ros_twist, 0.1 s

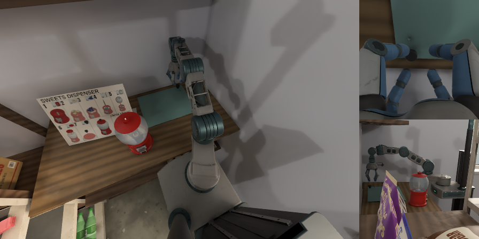R 725 -144 106, -1 1 -100, 69 72 0, 54, tips 0 -36 157, 37 0 157, 0 36 157, -37 0 157. Base. Camera 6 135 706, 51 -22 -83, -39 -92 0

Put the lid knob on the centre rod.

twist: {linear: {x: 0.021, y: -0.033, z: -0.020}, angular: {x: 0.03, y: 0.02, z: 0.06}}
gripper: {position: 0.054}
thumb: {thumb_x: 0.000, thumb_y: 0.000, thumb_z: 0.000}
index: {index_x: 0.000, index_y: 0.000, index_z: 0.000}
middle: {middle_x: 0.000, middle_y: 0.000, middle_z: 0.000}
ring: {ring_x: 0.000, ring_y: 0.000, ring_z: 0.000}
cmd_vel: {linear: {x: 0.000, y: 0.000}, angular: {z: 0.00}}
